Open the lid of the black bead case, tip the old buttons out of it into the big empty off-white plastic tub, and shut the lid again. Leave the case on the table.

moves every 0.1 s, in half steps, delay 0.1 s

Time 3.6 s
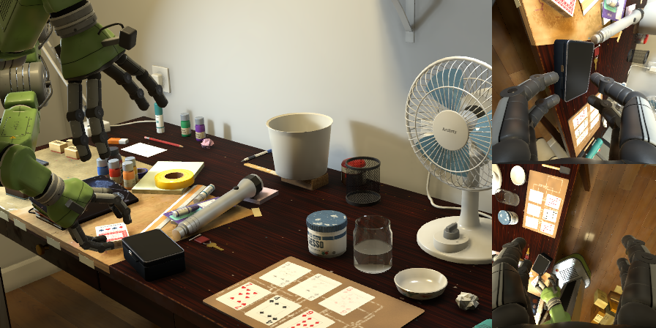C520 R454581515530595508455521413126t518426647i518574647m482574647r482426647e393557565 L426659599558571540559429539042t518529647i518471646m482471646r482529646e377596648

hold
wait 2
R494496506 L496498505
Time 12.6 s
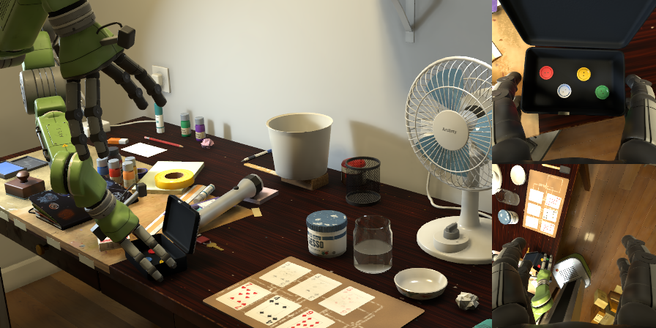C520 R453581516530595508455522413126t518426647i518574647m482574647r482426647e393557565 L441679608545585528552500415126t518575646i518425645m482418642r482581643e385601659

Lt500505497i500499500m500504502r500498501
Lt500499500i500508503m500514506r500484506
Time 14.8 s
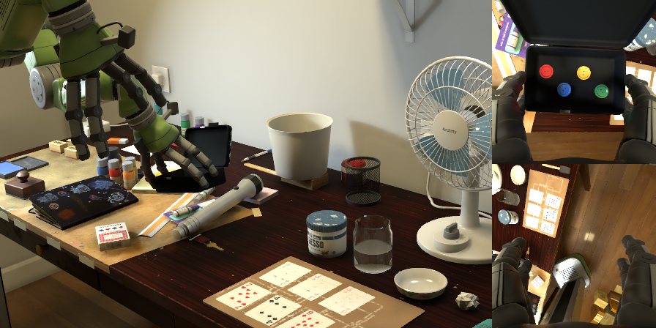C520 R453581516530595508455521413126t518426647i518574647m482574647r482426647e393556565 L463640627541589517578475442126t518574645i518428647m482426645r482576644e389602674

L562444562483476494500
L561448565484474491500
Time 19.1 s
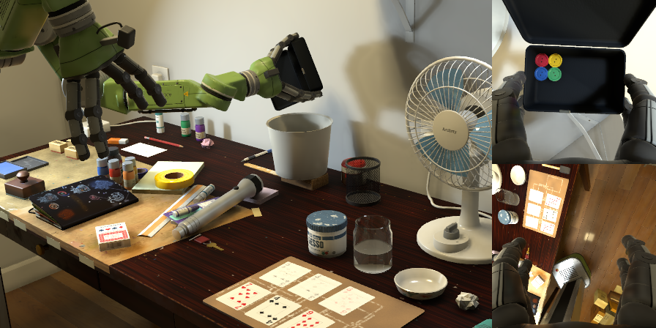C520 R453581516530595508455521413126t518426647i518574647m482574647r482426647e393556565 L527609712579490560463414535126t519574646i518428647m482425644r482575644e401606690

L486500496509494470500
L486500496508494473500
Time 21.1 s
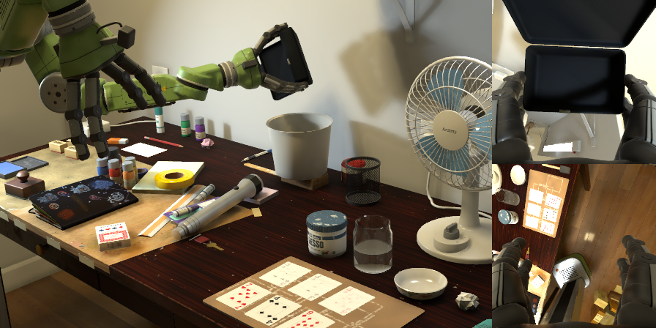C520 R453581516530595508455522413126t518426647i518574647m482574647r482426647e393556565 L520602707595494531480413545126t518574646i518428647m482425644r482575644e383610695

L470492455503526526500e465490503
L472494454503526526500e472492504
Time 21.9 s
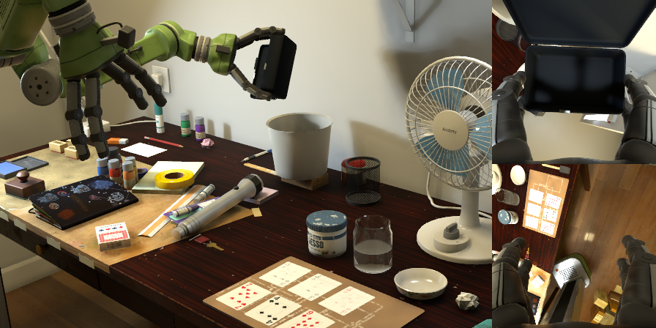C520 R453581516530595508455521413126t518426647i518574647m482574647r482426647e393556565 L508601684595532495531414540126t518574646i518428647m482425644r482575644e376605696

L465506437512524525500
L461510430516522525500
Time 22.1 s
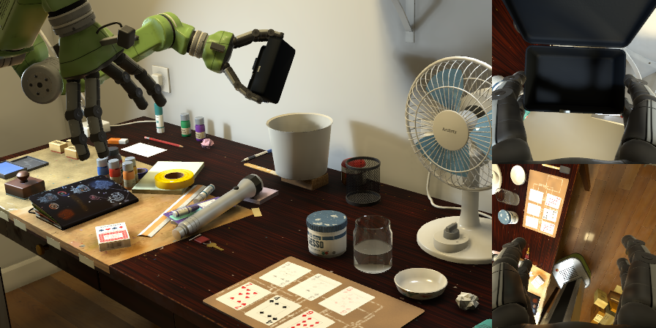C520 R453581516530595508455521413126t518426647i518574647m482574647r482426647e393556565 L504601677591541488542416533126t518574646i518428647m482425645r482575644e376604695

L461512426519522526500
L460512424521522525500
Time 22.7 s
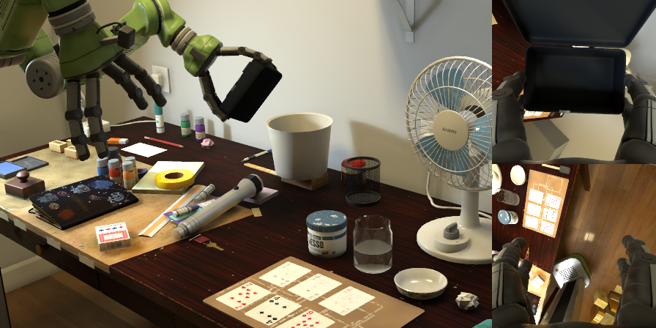C520 R453581516530595508455521413126t518426647i518574647m482574647r482426647e393556565 L491606651573566479567426502126t518574646i518428647m482425645r482575644e382600691

L458514425521520525500
L459516427522522522500
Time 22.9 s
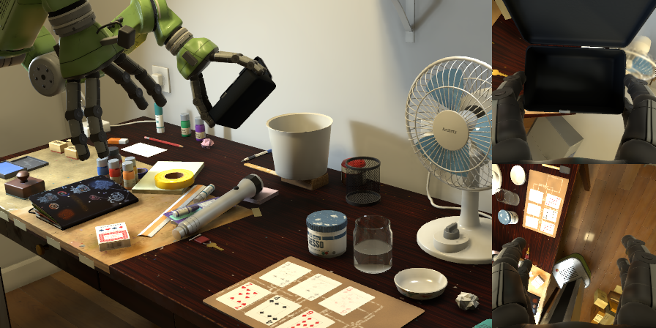C520 R453581516530595508455521413126t518426647i518574647m482574647r482426647e393556565 L487608642565573479573433491126t518574646i518428647m482425645r482575644e386598687

L455528431522522520500
L448540440523520517500i500534506r500481506
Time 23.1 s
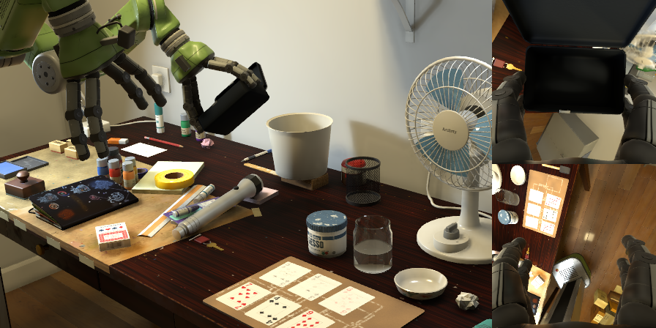C520 R453581516530595508455521413126t518426647i518574647m482574647r482426647e393556565 L482611634557580481577440479126t518574646i518428647m482425645r482575644e388596684

L444554449526520513500
L440566453528522510500
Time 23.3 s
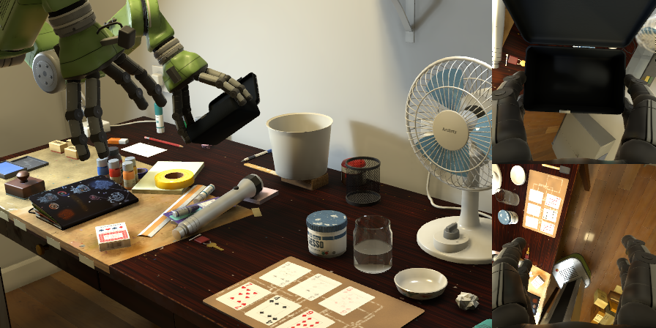C520 R453581516530595508455521413126t518426647i518574647m482574647r482426647e393556565 L476617628552584485578446468126t518574646i518428647m482425645r482575644e388596682

L436570455528522510500
L437570457526520511500
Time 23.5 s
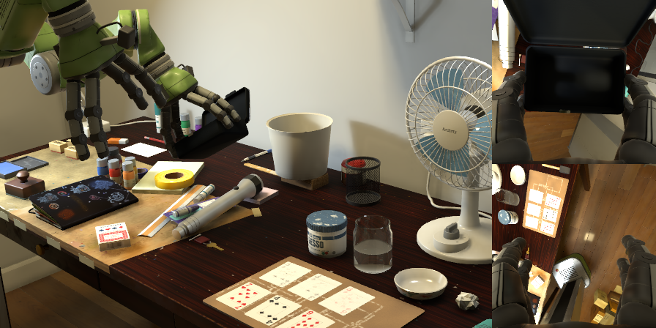C520 R453581516530595508455521413126t518426647i518574647m482574647r482426647e393556565 L469625623548587490576453456126t518574646i518429647m482425645r482575644e387596680

L439570456528520510500i500534506m500516505
L438570454528520510500
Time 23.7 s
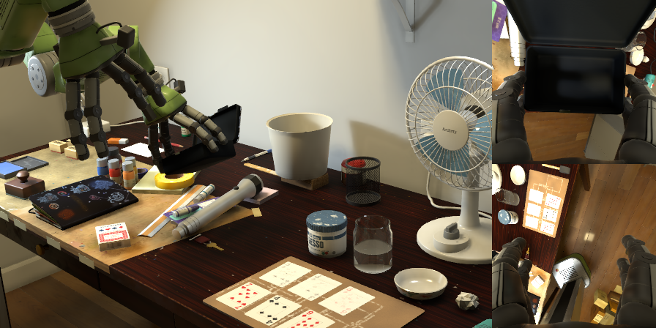C520 R453581516530595508455521413126t518426647i518574647m482574647r482426647e393556565 L463633618544590496574461445126t518574645i518429647m482425645r482575644e386597677

L439570456528520510500
L440570458525520509500
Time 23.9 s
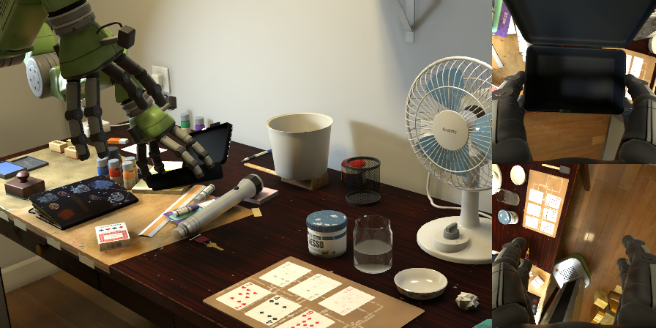C520 R453581516530595508455521413126t518426647i518574647m482574647r482426647e393556565 L456641613540591503571471436126t518574645i518429647m482425645r482575644e386597673

L443574467526520506500
L449580478526520506500
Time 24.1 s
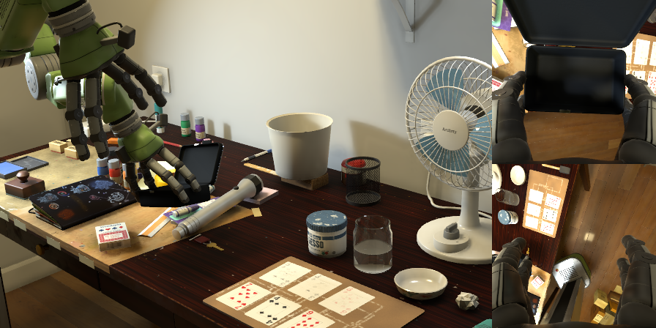C520 R453581516530595508455521413126t518426647i518574647m482574647r482426647e393556565 L450650609539592510567480428126t518575645i518429647m482425645r482576644e386597669

L455586488525520504500
L462590498526520502500
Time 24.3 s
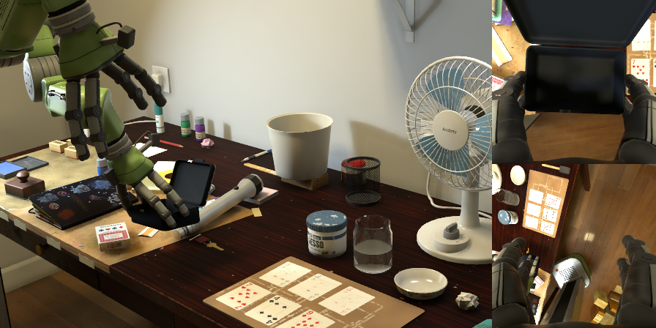C520 R453581516530595508455521413126t518426647i518574647m482574647r482426647e393556565 L445659607538591517561489422126t518575645i518429647m482425645r482576644e385597666

L470582503522518502500
L477570504514512501500
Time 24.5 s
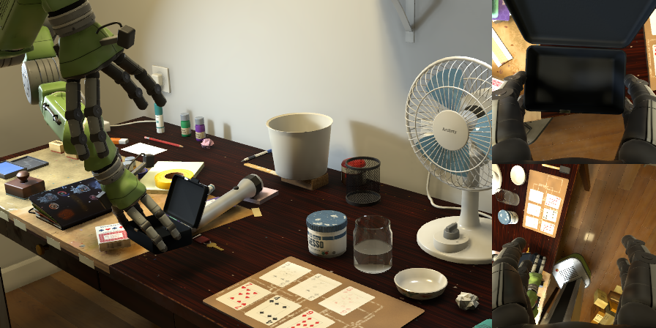C520 R453581516530595508455521413126t518426647i518574647m482574647r482426647e393556565 L442669608539589522556497417126t518575645i518429647m482425645r482576644e385597662

L486552503507506501500
L494534501
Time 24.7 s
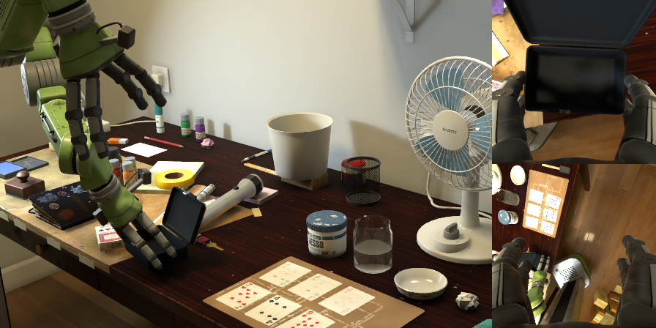C520 R453581516530595508455521413126t518426647i518574647m482574647r482426647e393556565 L440675608539589525554500416126t518575645i518429647m482425645r482576644e386598660

L498518501t501483505
L497508504
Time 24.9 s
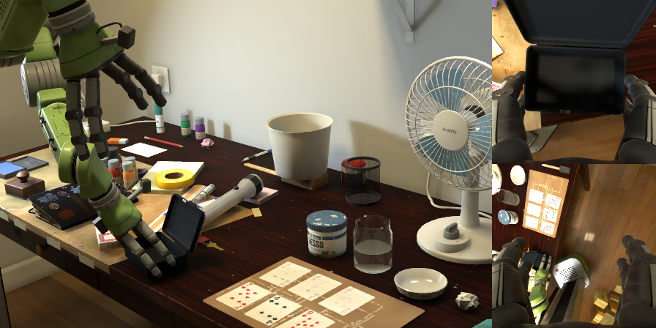C520 R453581516530595508455521413126t518426647i518574647m482574647r482426647e393556565 L440678608539589525554500416126t518575645i518429647m482425645r482576644e386598659

hold
hold
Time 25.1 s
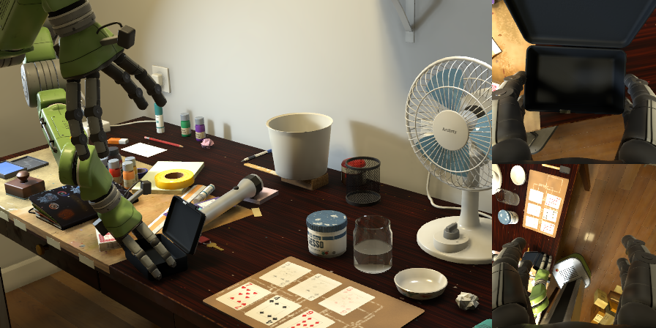C520 R453581516530595508455521413126t518426647i518574647m482574647r482426647e393556565 L440678608539589524554500416126t519575646i518429647m482425645r482576644e386598660

L499500503
hold
Lt500487504i500525505m500511504r500485505
Lt500496502i500508503m500504502r500495503
Lt500501500i500499500m500500501r500500501
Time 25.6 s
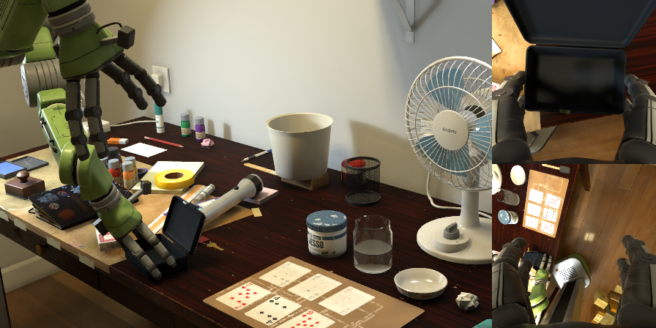C520 R453581516530595508455522413126t518426647i518574647m482574647r482426647e393556565 L440678608539589524554500416126t518577645i518427647m482422644r482579643e386598660

Lt500501500i500499500m500499500r500500501
Lt500501500i500499500m500500501r500499501
Lt500502499i500499499m500500501r500500501
Lt500505497i500495497m500496498r500503498
Lt500509494i500488493m500492495r500506496
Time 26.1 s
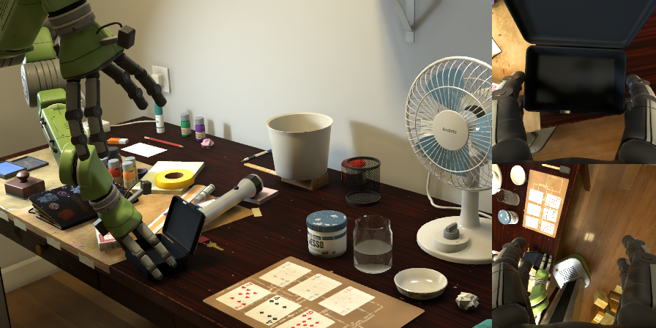C520 R453581516530595508455522413126t518426647i518574647m482574647r482426647e393556565 L440678608539589524554500416126t518579644i518425646m482419643r482582642e386598660

Lm500491494r500507495
Lt500504497m500495496r500504497
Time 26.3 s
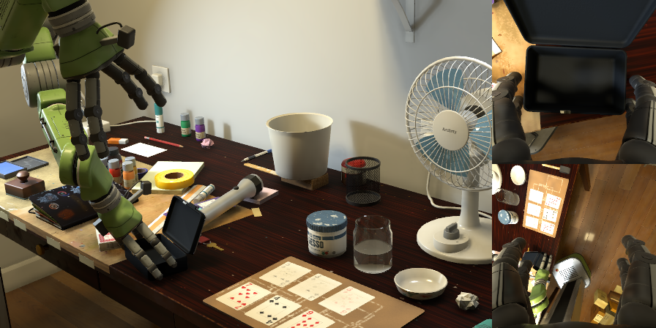C520 R453581516530595508455522413126t518426647i518574647m482574647r482426647e393556565 L440678608539589524554500416126t518585640i518417641m482414640r482586640e386598660

Li500497498m500499499r500501499
Lm500501501r500499501
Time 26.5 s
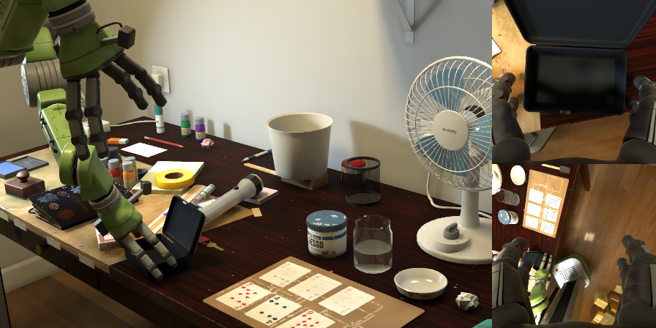C520 R453581516530595508455522413126t518426647i518574647m482574647r482426647e393556565 L440678608539589524554500416126t518586639i518414640m482413639r482587639e386598660

Lm500501501r500499501
L497490499501502497500
L496480500503502494500m500501500
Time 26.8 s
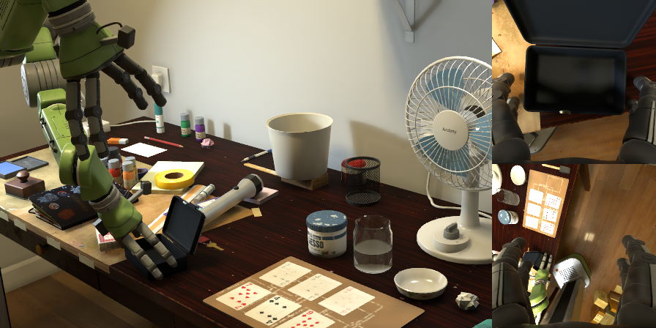C520 R453581516530595508455522413126t518426647i518574647m482574647r482426647e393556565 L440678608540589524553500415126t518586639i518414639m482413639r482587639e386598660

L493466499504498491500
L495456498504494491500t500497502i500504502m500505503r500495503
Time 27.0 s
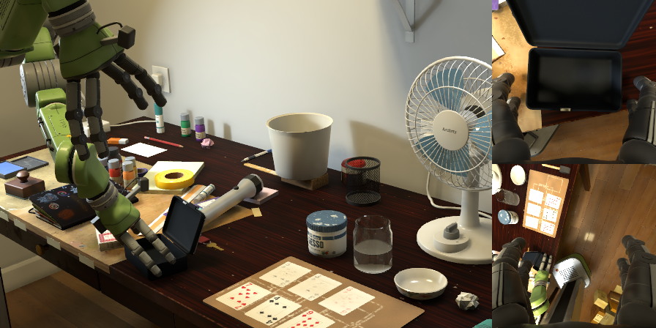C520 R453581516530595508455522413126t518426647i518574647m482574647r482426647e393556565 L440674608542587526553499416126t518586639i518414639m482414639r482587639e384598660

L496454497498486492500t500492505i500509505m500510506r500490506
L498458501494478494500t500488507i500512507m500512507r500486507
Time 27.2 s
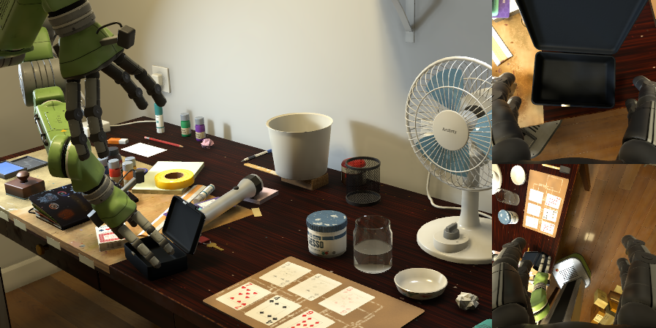C520 R453581516530595508455522413126t518426647i518574647m482574647r482426647e393556565 L440669607544586527557497418126t518583641i518417641m482418642r482583642e384597660

L502462503490472494500t500490506i500511506m500512505r500487505
L504464503488470495500t500492503i500510503m500511502r500488502
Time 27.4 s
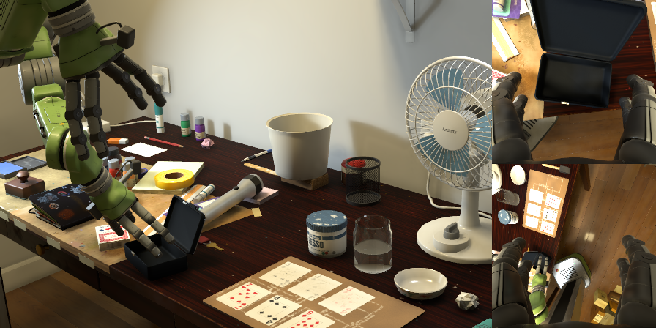C520 R453581516530595508455522413126t518426647i518574647m482574647r482426647e393556565 L440665607543586529565493425126t518575646i518425646m482425646r482574646e384596660

L502466503486468496500t500494501i500510501m500511501r500489501
L502468503486468496500t500494500i500512500m500512500r500488500
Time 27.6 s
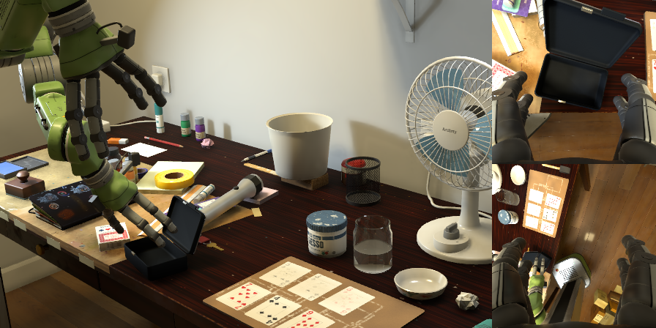C520 R453581516530595508455522413126t518426647i518574647m482574647r482426647e393556565 L440661608541587529574488433123t518571647i518431647m482433647r482566647e385595660

L506472506486468496500t500495500i500511500m500512500r500488500
L509476509485468494500t500493500i500511500m500511500r500489500
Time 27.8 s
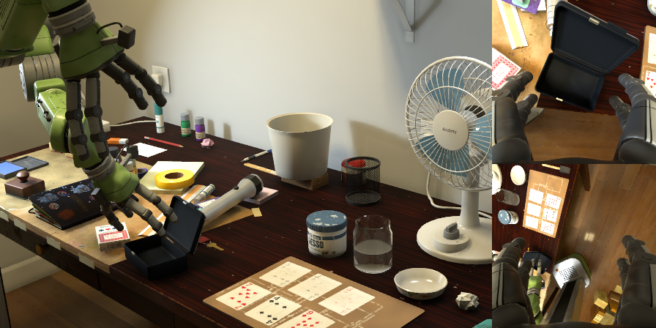C520 R453581516530595508455522413126t518426647i518574647m482574647r482426647e393556565 L441658608538588529581483443112t518567647i518439647m482441647r482559647e385594660

L514484513485466494500t500491500i500511500m500512500r500488500
L519492514486468496500t500490500i500511500m500512500r500488500
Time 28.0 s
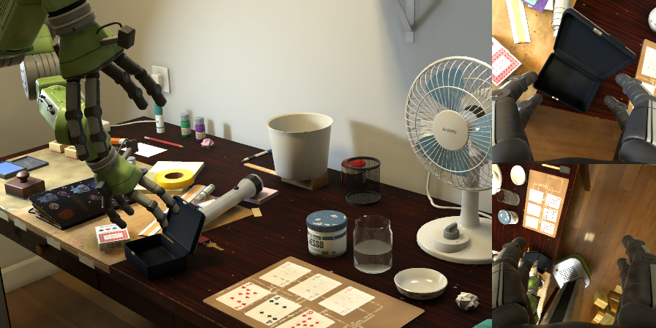C520 R453581516530595508455522413126t518426647i518574647m482574647r482426647e393556565 L442657609537588529587479455100t518562647i518445647m482447647r482552647e386594661

L522496515486468496500t500491500i500511500m500512500r500488500
L522498515486468496500t500491500i500512500m500512500r500488500
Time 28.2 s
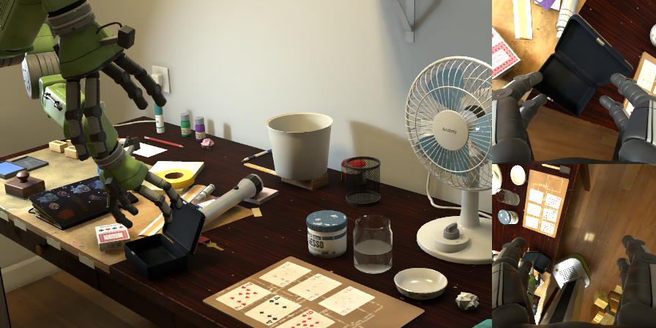C520 R453581516530595508455522413126t518426647i518574647m482574647r482426647e393556565 L445656611534589529591475468087t518556647i518452647m482455647r482545647e388593661

L520498516486468496500t500491500i500512500m500512500r500488500
L522496515485468494500t500490500i500512500m500512500r500488500
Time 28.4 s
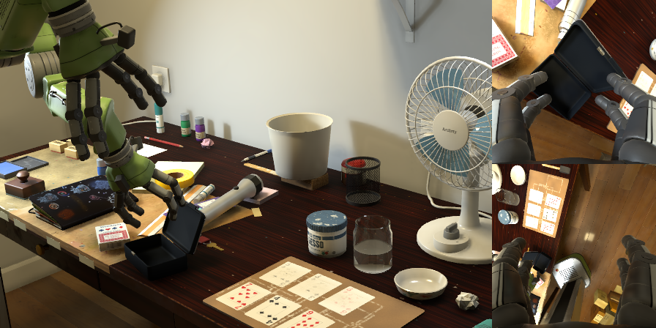C520 R453581516530595508455522413126t518426647i518574647m482574647r482426647e393556565 L447656612532590528594473480074t518550647i518459647m482462647r482537647e389593662

L523496517485468494500t500490500i500512500m500505500r500495500
L522496515485468494500t500490500i500505500m500505500r500495500
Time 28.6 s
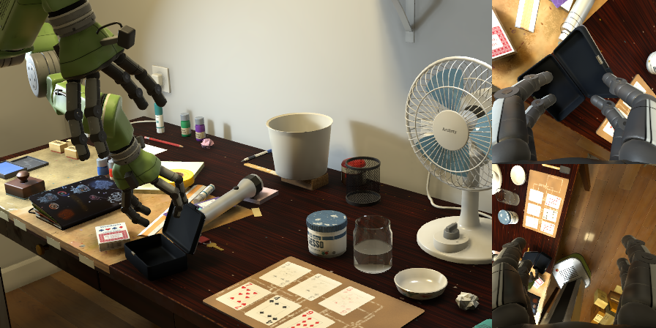C520 R453581516530595508455522413126t518426647i518574647m482574647r482426647e393556565 L450656614531591527595470494061t518543647i518466647m482468647r482532647e390593663

L522498515486468496500t500489500i500505500m500503500
L521498518486468496500i500501500m500501500r500499500
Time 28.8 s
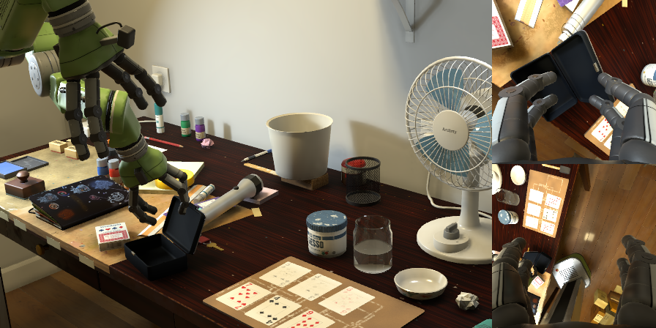C520 R453581516530595508455522413126t518426647i518574647m482574647r482426647e393556565 L453656615529592526595469507052t518537647i518469647m482469647r482530647e392593663

L521496518485468494500t500492498i500515497m500514497r500486497
L523496517485468494500t500498500i500501500m500501500r500499500
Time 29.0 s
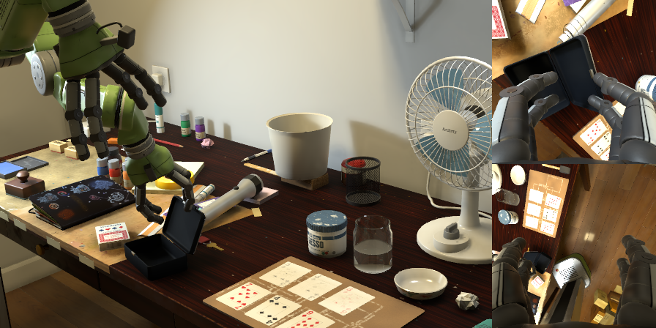C520 R453581516530595508455522413126t518426647i518574647m482574647r482426647e393556565 L455656617527593524592468521044t518532647i518472646m482472646r482528646e392592664

L522498515485468494500t500494499i500507499m500507499r500494499
L520498516486468496500t500498501i500494501m500495501r500506501
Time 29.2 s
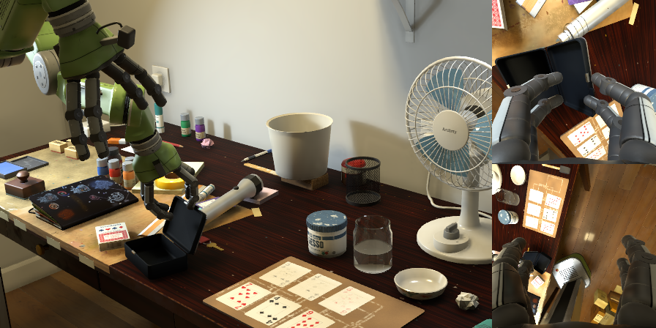C520 R453581516530595508455522413126t518426647i518574647m482574647r482426647e393556565 L458656618526594522588467534039t518530646i518475646m482475646r482524646e394592665

L520498516486470496500t500499500
L519498514488472495500
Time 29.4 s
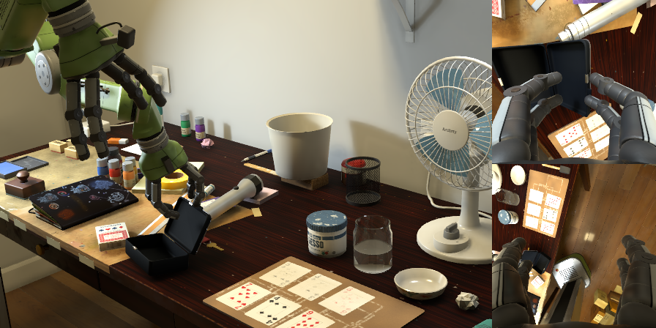C520 R453581516530595508455522413126t518426647i518574647m482574647r482426647e393556565 L460656620525595520583468546039t518528647i518473646m482473646r482527646e395592666

L514498513491478496500i500498500
L508496510494486497500
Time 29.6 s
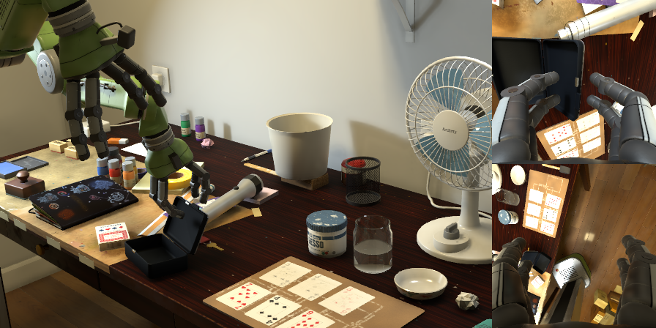C520 R453581516530595508455522413126t518426647i518574647m482574647r482426647e393556565 L462655621525595519578469554042t518529646i518471647m482472646r482528646e395592667

L503498505
hold
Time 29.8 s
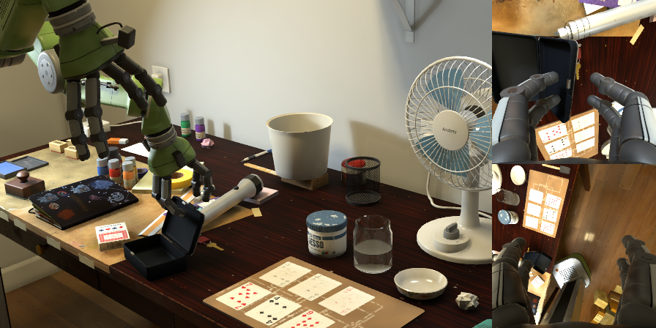C520 R453581516530595508455522413126t518426647i518574647m482574647r482426647e393556565 L463655621525595519576469556042t518529646i518471646m482472646r482529646e395592667

hold
hold
L496508500
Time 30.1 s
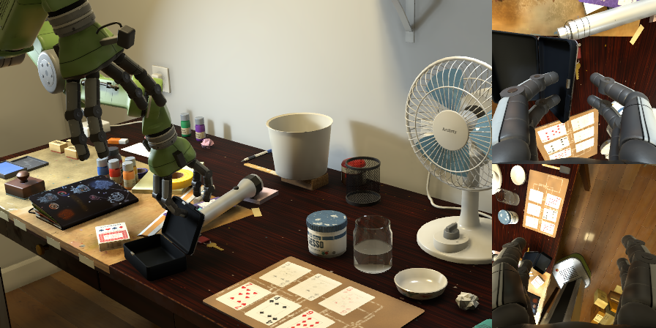C520 R453581516530595508455522413126t518426647i518574647m482574647r482426647e393556565 L463655621525595519577469556042t518529646i518471646m482472646r482529646e395592667

L492518498
L488528495
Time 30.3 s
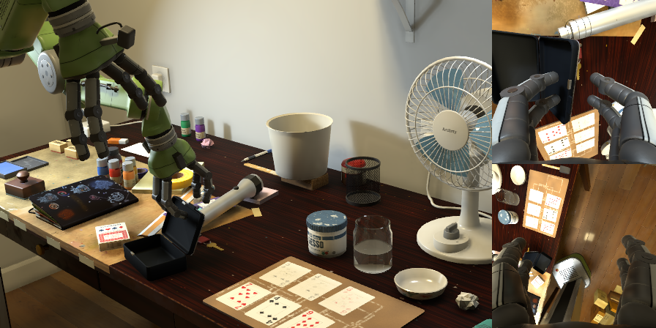C520 R453581516530595508455522413126t518426647i518574647m482574647r482426647e393556565 L462658621525595519577469556042t518529646i518471646m482472646r482529646e395593667

L484530491
L478518489
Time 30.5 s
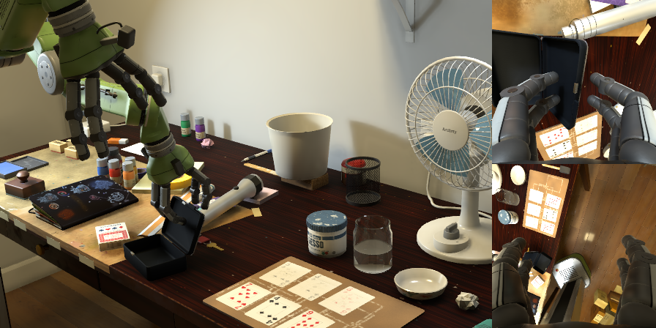C520 R453581516530595508455521413126t518426647i518574647m482574647r482426647e393556565 L461661620525595519577469556042t518529646i518471646m482472646r482529646e395593666

L477500488499500498500
L474490487502500495500
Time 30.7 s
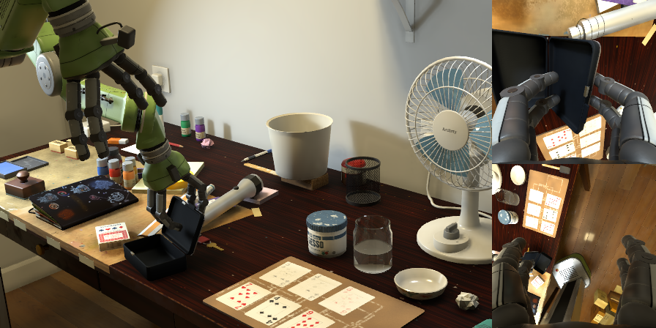C520 R453581516530595508455522413126t518426647i518574647m482574647r482426647e393556565 L458661618525595519576468556042t518529646i518471646m482472646r482529646e394593666

L469484485507500492500
L464484481509500488500
